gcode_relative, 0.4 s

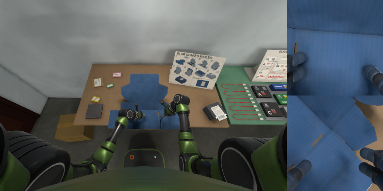R 447 -172 907, 32 7 -94, 73 -65 20, 68, tips 0 -43 145, 12 43 147, -12 41 147. L 441 51 842, 34 3 -94, -2 -100 -4, 82, tips 0 50 145, 12 -49 147, -12 -49 147. Base. Head 0 60. Camera 95 -1 1771, 50 0 -87, 0 -100 0

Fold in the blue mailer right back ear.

T1 G91 G1 X51.3 Y-14.4 Z-43.2 A0.1 B5.8 C4.9 S68.3
T2 G91 G1 X0.4 Y-0.3 Z-0.2 A0.0 B0.0 C0.0 S85.9
